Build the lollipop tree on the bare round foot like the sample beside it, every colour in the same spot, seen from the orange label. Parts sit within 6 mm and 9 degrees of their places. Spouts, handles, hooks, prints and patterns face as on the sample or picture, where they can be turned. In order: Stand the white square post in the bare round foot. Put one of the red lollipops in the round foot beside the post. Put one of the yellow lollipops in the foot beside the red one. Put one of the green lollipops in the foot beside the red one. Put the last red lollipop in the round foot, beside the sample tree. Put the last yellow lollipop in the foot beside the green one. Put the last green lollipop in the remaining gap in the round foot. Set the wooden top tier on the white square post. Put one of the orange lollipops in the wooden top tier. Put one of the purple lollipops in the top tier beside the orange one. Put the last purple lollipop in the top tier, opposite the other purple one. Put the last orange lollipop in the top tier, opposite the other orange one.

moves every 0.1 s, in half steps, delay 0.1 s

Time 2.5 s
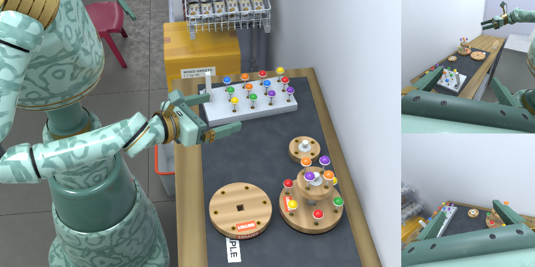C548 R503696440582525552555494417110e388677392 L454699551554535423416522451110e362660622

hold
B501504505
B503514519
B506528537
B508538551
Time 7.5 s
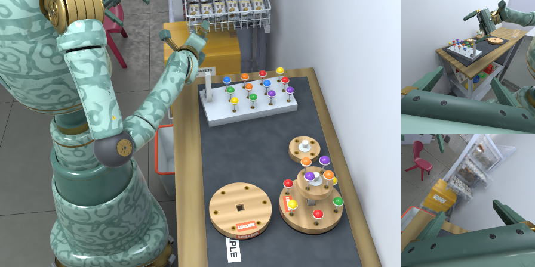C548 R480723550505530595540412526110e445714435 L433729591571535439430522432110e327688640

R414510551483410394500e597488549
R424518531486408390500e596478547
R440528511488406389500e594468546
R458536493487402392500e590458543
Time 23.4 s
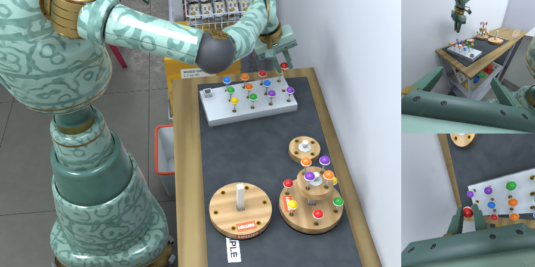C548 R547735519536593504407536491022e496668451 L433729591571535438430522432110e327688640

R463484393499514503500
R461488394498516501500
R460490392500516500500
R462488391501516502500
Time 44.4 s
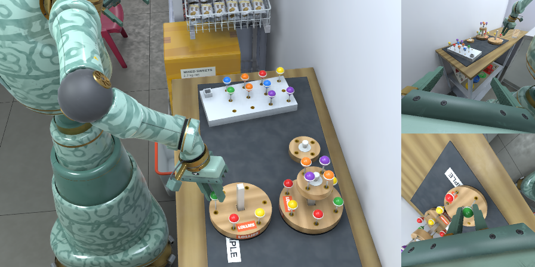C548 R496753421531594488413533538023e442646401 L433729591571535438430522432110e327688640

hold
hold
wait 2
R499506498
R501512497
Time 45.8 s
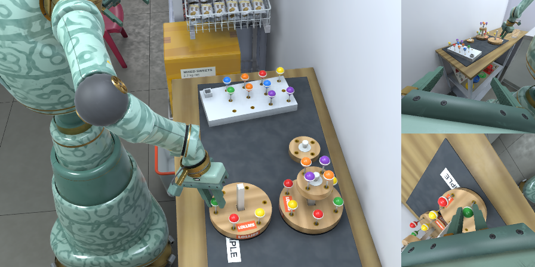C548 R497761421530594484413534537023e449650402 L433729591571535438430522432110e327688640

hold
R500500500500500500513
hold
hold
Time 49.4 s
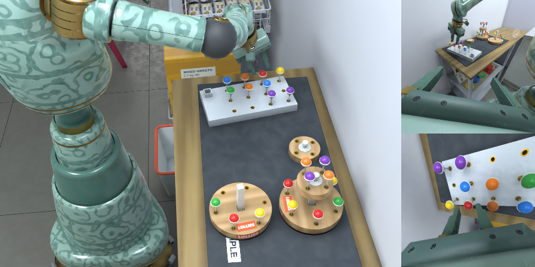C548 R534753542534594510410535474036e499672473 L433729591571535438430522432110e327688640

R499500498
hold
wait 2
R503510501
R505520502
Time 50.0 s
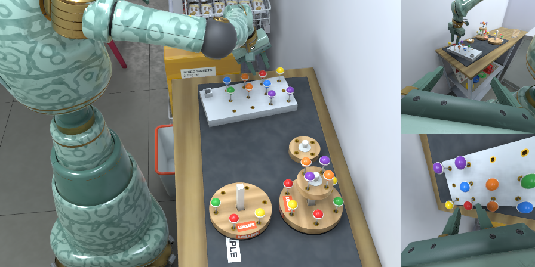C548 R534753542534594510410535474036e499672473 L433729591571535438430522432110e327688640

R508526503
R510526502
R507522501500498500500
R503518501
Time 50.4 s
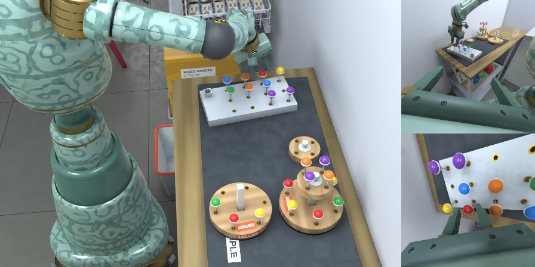C548 R536759543534594510410535474036e498675476 L433729591571535438430522432110e327688640

R503510501
hold
R500498500
hold
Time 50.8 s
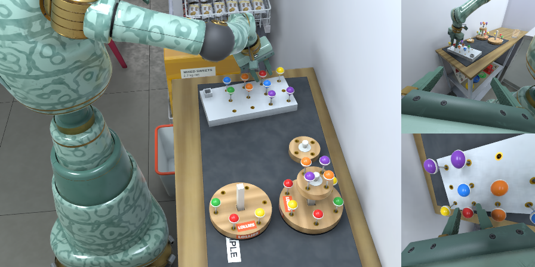C548 R536760543534594510410535474036e498676476 L433729591571535438430522432110e327688640

R499498498500500500483
hold
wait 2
R500496500
R500482500e504484498
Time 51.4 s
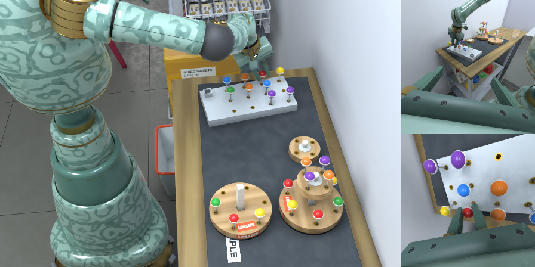C548 R536760543534594510410535473022e498676476 L433729591571535438430522432110e327688640

R500466500
R499452498
R500442496
R500426482500504500500
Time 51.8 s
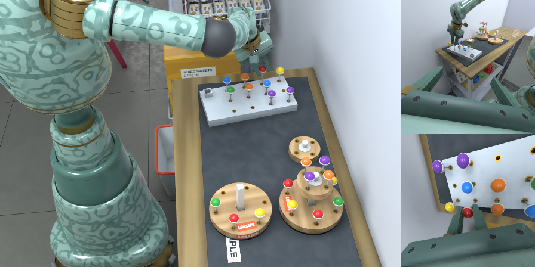C548 R536753542534594510410535473022e500670473 L433729591571535438430522432110e327688640

R499416462500508500500
R495428435500512500500
R493448413500514500500
R493476400500516500500
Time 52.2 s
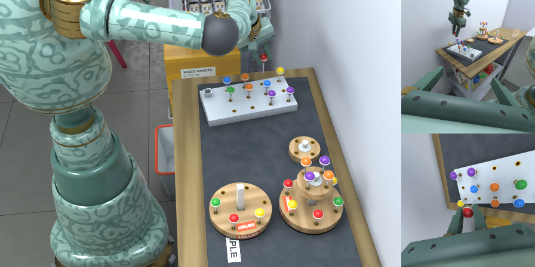C548 R535737532535593508409536480022e499662459 L433729591571535438430522432110e327688640

R494496393498518501500
R493506391498520501500
R492510394498520501500
R491512392500518500500
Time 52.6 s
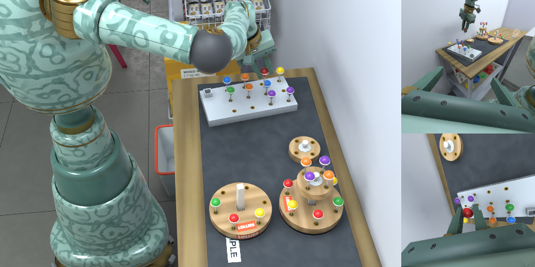C548 R534736510536593504407536492022e493660441 L433729591571535438430522432110e327688640

R493512391501518502500
R493510391500518500500
R492510394498518501500
R492510394498520501500
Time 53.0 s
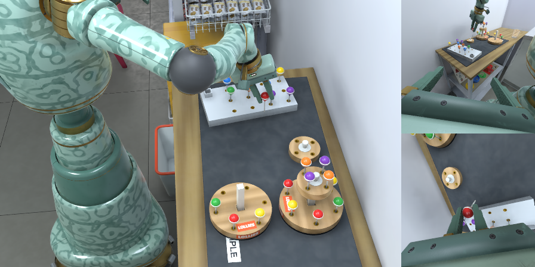C548 R532739487536593499407536504022e483659426 L433729591571535438430522432110e327688640

R492510394500520500500
R494510393500518500500
R492510394500518500500
R492510394500518500500
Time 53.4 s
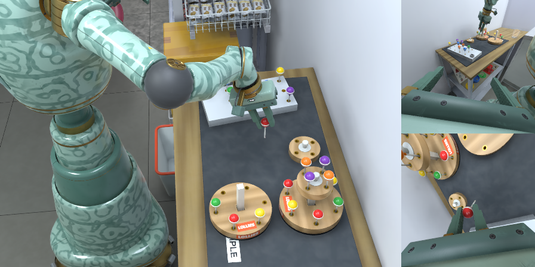C548 R531741464534594494408535517022e472656415 L433729591571535438430522432110e327688640

R492510394500518500500
R494512393498518501500e456490471
R493518395498518501500e460496476 Le499502503
R492528407499516498500
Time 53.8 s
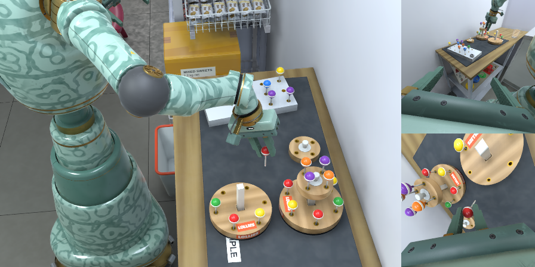C548 R529744441533594490411535530022e463653409 L433729591571535438430522432110e327689640

R493536422499514498500
R496538453500508500500
R498532483
R499518498
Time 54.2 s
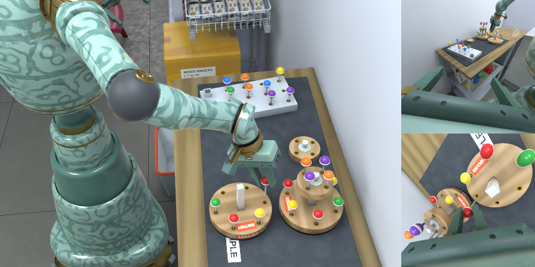C548 R528752428533594487414535537022e462653408 L433729591571535439430522432110e327689640

R500506500
R500500500
hold
hold
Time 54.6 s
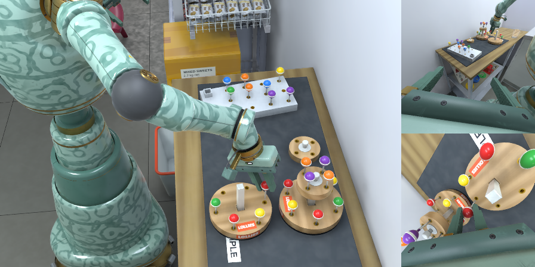C548 R528753428533594487414535537022e463654409 L433729591571535438430522432110e327689640

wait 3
R501498502
hold
hold
R498500501
hold
R499504498
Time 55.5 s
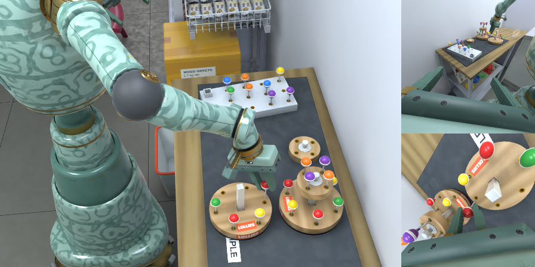C548 R528753428533594487414535537022e463654409 L433729591571535438430522432110e327689640

R497508495
R497514495
R497516499498500501500
R498518501496502502500
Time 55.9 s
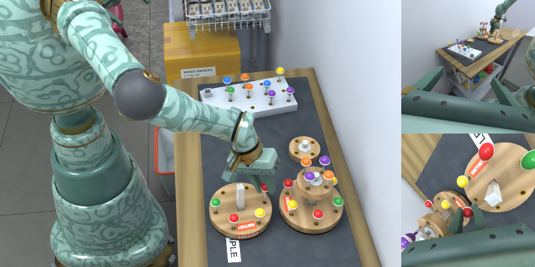C548 R527756428532594487414535536022e464654409 L433729591571535438430522432110e327689640

R501520502496502502500
R501520502497500504500
R500518500497500504500
R500512500
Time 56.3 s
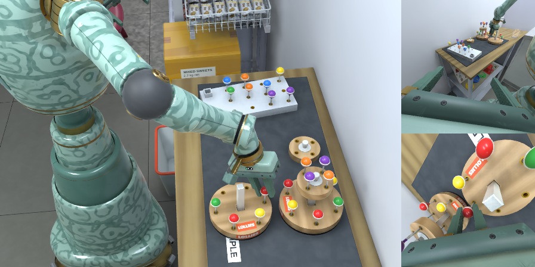C548 R528760428530594484413534536022e468656412 L433729591571535438430522432110e327689640

hold
R498500501
hold
hold
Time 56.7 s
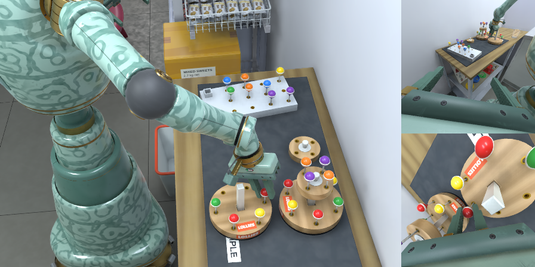C548 R528761428531594484413534536022e468657412 L433729591571535438430522432110e327689640

R500500500500500500514
hold
hold
hold
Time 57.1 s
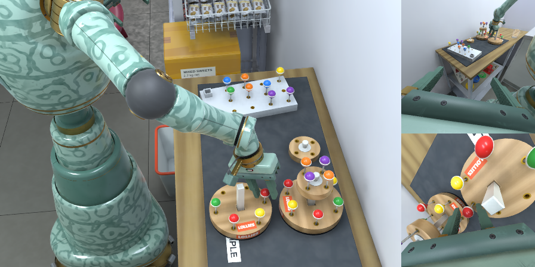C548 R528761428531594484413534536036e468657412 L433729591571535438430522432110e327689640

R496488502
R491472505
R490458516500498500500
R496448531500496500500
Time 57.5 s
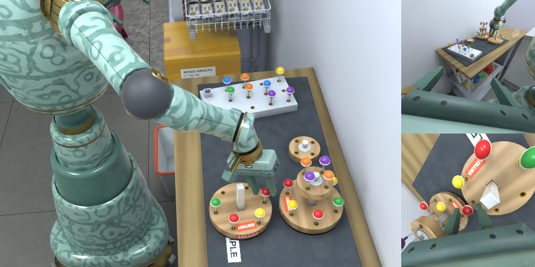C548 R526756429531594484413534536036e465655410 L433729591571535438430522432110e327689640

R505452554500492500500
R515468580501486502500
R519482601501484502500
R520490607500484500500
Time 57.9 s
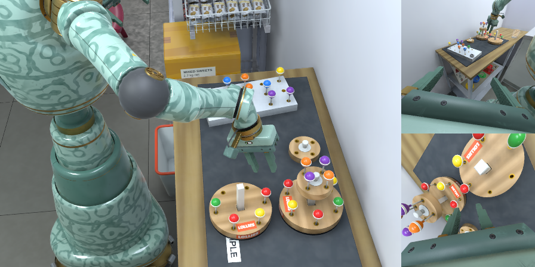C548 R529748445531594487410534528036e468655412 L433729591571535438430522432110e327689640

R520494607502482499500e555514541
R519496605502482499500e554510548
R519496605502482499500
R517498606500484500500
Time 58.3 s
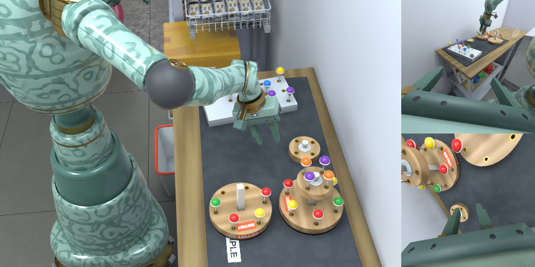C548 R533747468533594492407534516036e479658422 L433729591571535438430522432110e327688640

R518496608502484499500
R520496607502482499500
R519496605503482501500
R517496606503482501500e542508573
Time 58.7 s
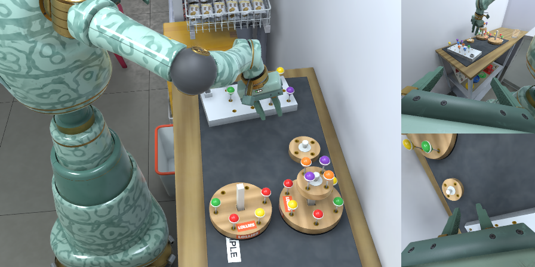C548 R537747491534594497406534505036e490661436 L433729591571535438430522432110e327688640

R517496606502482499500e541504578
R519494605502484499500
R517496606500484500500
R517496606502482499500
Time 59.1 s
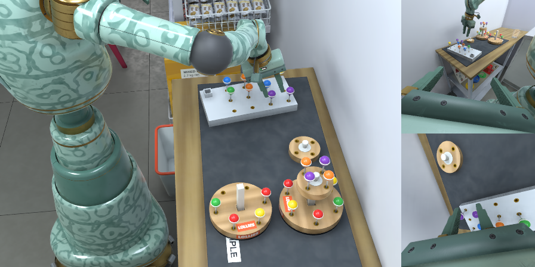C548 R542746513534594501406534493036e497663453 L433729591571535439430522432110e327688640

R517498606502482499500
R519500605502482499500
R516508600502484499500
R515522589502486499500
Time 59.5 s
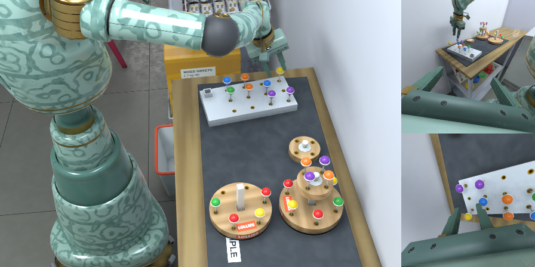C548 R545746536533594506408534482036e500666472 L433729591571535439430522432110e327688640

R514530565502488499500
R510532533
R505524509
R502512499
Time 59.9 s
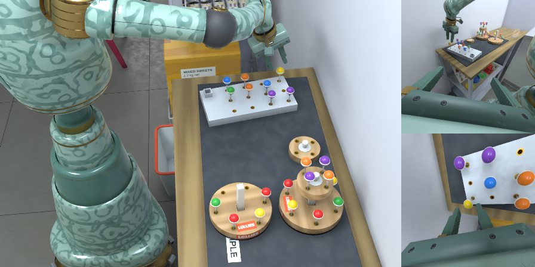C548 R548752545533594509409534477036e499671482 L433729591571535438430522432110e327688640

hold
hold
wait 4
R501498497
hold
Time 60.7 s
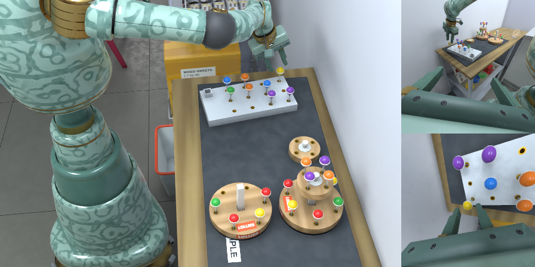C548 R548753545533594509409534477036e499672482 L433729591571535438430522432110e327689640

R499498498
hold
hold
R503510501
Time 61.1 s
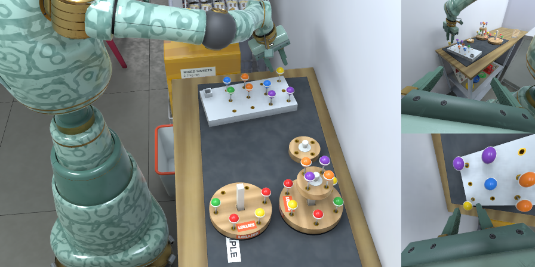C548 R548753545533594509409534477036e499672481 L433729591571535438430522432110e327689640

R507520501
R508526503
R509526504
R508524503
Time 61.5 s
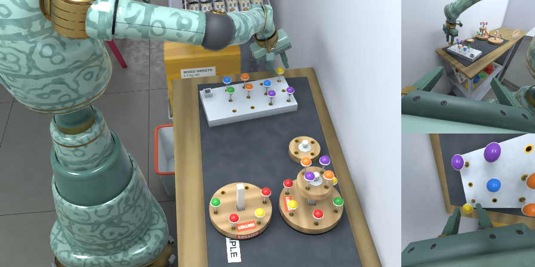C548 R550758545533594509409534477036e498675485 L433729591571535438430522432110e327689640

R505516502
R502508499
hold
hold
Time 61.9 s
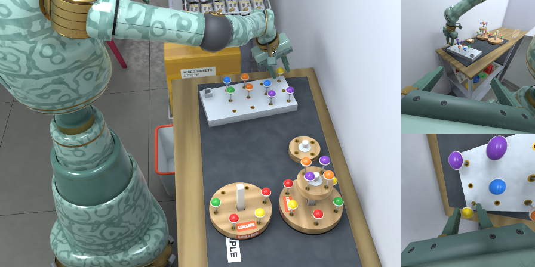C548 R550760545533594509409534477036e497677486 L433729591571535438430522432110e327688640

R500500500500500500482
hold
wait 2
R498496501
R500482500
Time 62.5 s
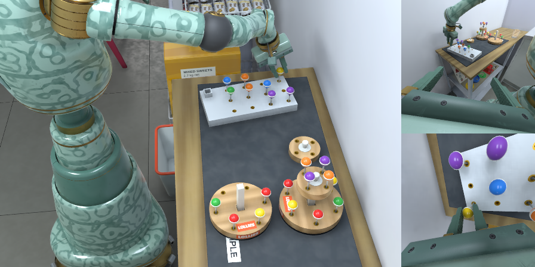C548 R550760545533594509409534477023e497677486 L433729591571535438430522432110e327689640

R500464500
R499448498e511464483
R497436495
R492424480500502500500
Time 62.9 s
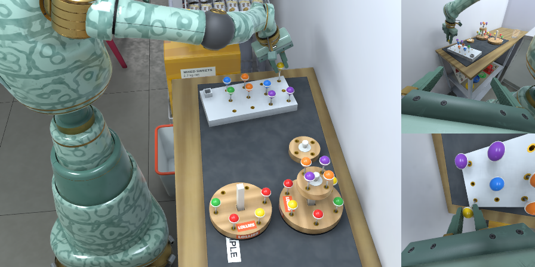C548 R550752545533594509409535477023e500670482 L433729591571535438430522432110e327688640

R484416461500506500500
R471430436498508501500
R463452416498510501500
R458478402499512503500
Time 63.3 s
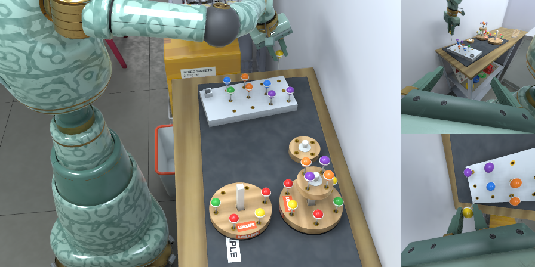C548 R546737535534594507408535481023e501661465 L433729591571535438430522432110e327689640

R456498399499514503500
R455508397500514500500e475488409
R454512398500514500500
R454512398499514503500
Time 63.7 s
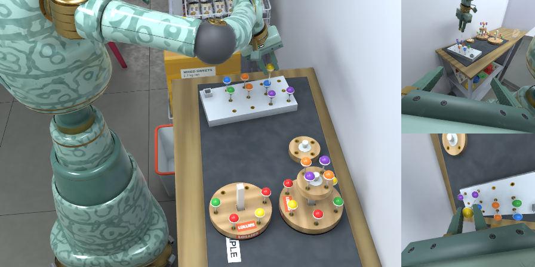C548 R536736514535594505407535490023e495658446 L433729591571535438430522432110e327689640

R454512398498512501500
R455512395498512501500
R455512397500514500500
R455512400500514500500
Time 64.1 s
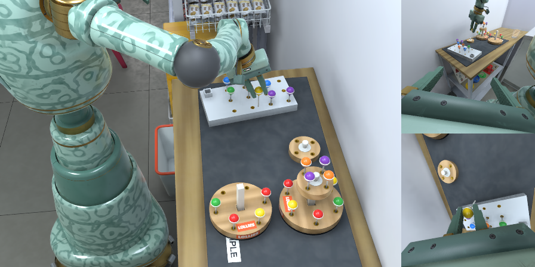C548 R527738493535594501406535499023e484658428 L433729591571535438430522432110e327689640

R455510400498512501500
R455510400499512503500
R455510400500514500500
R455510400500514500500
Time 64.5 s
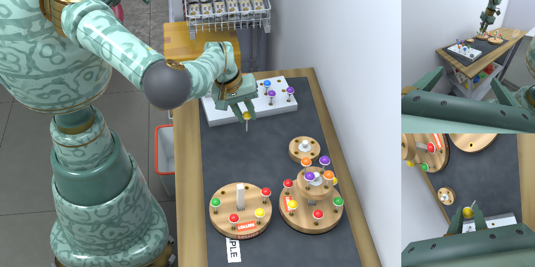C548 R517741471534594498406534508023e469655413 L433729591571535438430522432110e327689640

R456510401500512500500
R457514400500512500500e418486455
R456518401498514501500
R460528410500512500500
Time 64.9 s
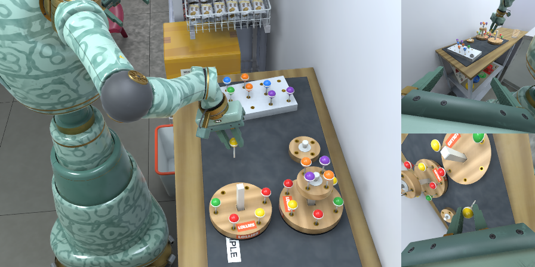C548 R507744450534594495408535517023e452651403 L433729591571535438430522432110e327689640

R465538424500510500500
R481538454
R493532481
R499520498
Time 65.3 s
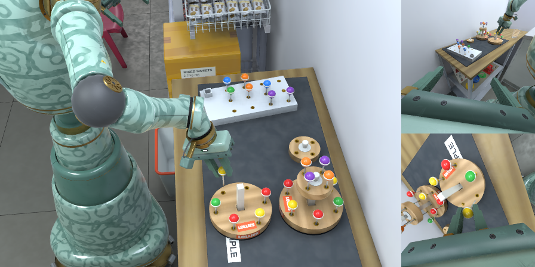C548 R502752437534594493409535522023e448650402 L433729591571535438430522432110e327689640

hold
hold
hold
hold
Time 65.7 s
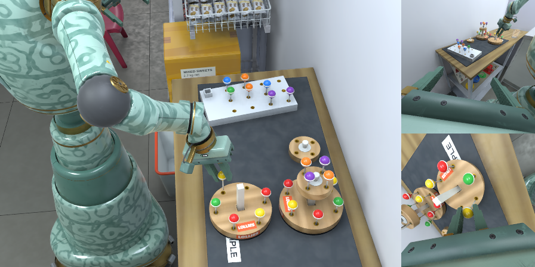C548 R501753437534594492409535522023e449651402 L433729591571535438430522432110e327688640

hold
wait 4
R499506498
R498512496
R499516498498500501500
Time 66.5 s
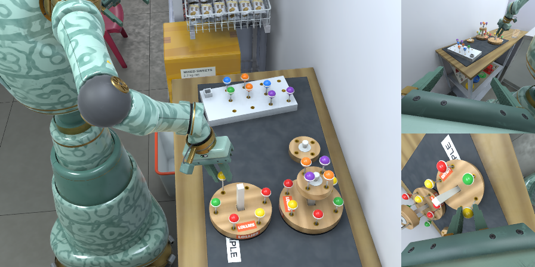C548 R501755437534594493409535522023e450651403 L433729591571535438430522432110e327689640

R500518500
R500520500496500502500
R501520502
R501518502496500502500e525504514
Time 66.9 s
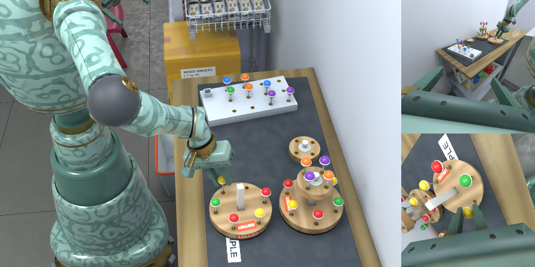C548 R502759437533594491408534521023e454653404 L433729591571535438430522432110e327689640

R498516501e524502512
hold
R500502500
hold
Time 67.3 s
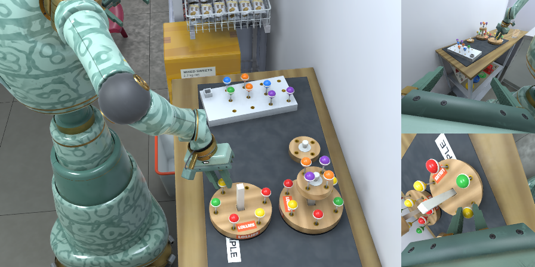C548 R502761437532594490408534521023e457653406 L433729591571535438430522432110e327688640

hold
R500500500500500500513
hold
hold
hold
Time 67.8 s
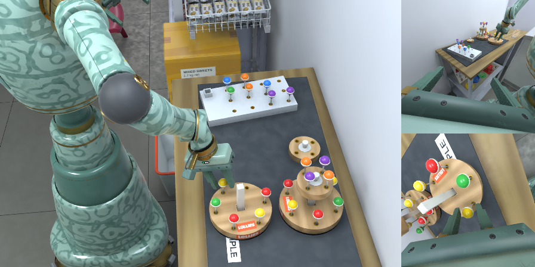C548 R502761437532594490408534521036e457653406 L433729591571535438430522432110e327688640

R498496501
R492480502
R488462506
R491450522500498500500
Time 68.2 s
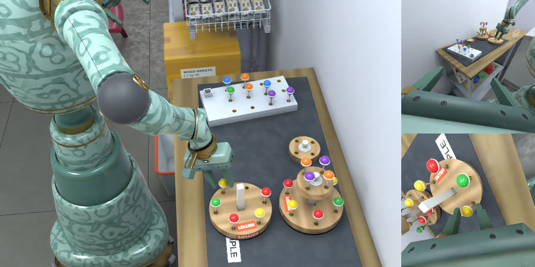C548 R501758437532594490408534521036e454651404 L433729591571535438430522432110e327688640

R497448547500494500500
R506460576501488502500
R509476599501484502500
R510486610500482500500
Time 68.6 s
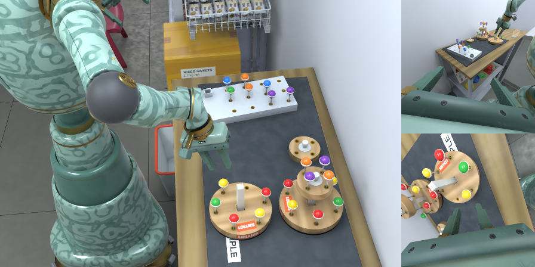C548 R500749449532594492407533515036e458652406 L433729591571535438430522432110e327688640

R511492612502482499500
R511494612503482501500
R509494613503480501500
R508494611503480501500
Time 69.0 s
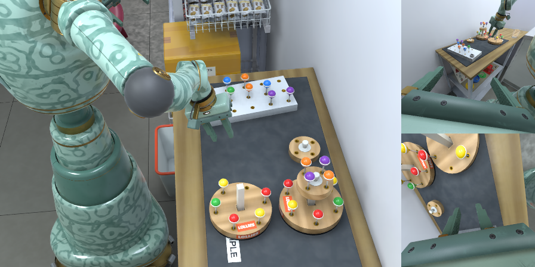C548 R503747473533594497406533503036e474658417 L433729591571535439430522432110e327688640

R509496613503482501500
R511496612500482500500e570520583
R510496610500482500500e565516590
R509496613503482501500
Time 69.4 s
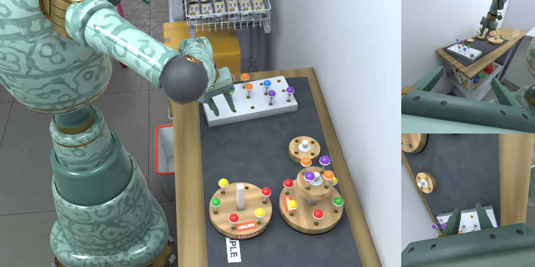C548 R505746497533594502406533490036e489662434 L433729591571535439430522432110e327688640

R508500611503482501500
R508512602503482501500
R507524587502486499500
R505532554502490499500
